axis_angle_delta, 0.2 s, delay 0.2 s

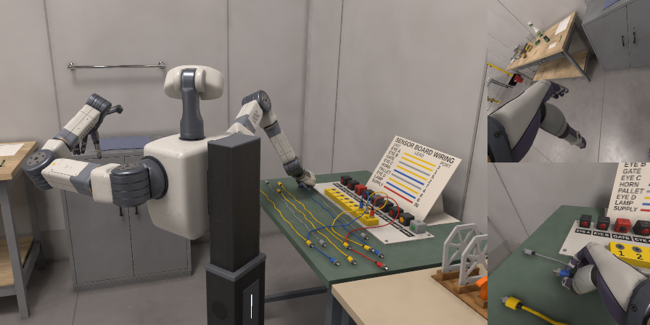R 106 -809 25, 48 -38 -79, -62 -79 0, 2, tips 16 35 123, 16 60 125, 6 45 63, -10 42 56, -22 42 51. L 601 -9 279, 0 0 -100, -100 0 0, 96, tips 15 12 123, 21 -106 124, 4 -106 125, -13 -107 122, -28 -104 102. Base. Camera -800 889 710, 57 -77 -29, -80 -60 0

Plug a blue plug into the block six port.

right position: -1.4 1.4 6.5; rotation: 0.48 0.87 0.15 12.5; gripper: 0.0; thumb: 0.1 0.5 -0.1; index: 0.1 -0.5 -0.1; middle: 0.0 0.0 0.0; ring: 0.0 0.0 0.0; little: 0.0 0.0 0.0
left position: 0.0 0.1 0.0
base: 0.0 0.0 0.0
